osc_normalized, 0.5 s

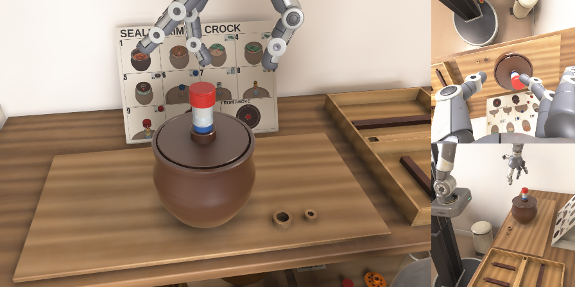R 474 213 1241, -13 7 -99, 34 94 2, 70, tips 0 -47 176, 30 123 159, 0 46 178, -30 124 157. Base. Camera 19 356 1444, 77 -19 -61, -24 -97 0

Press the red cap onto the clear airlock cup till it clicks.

done
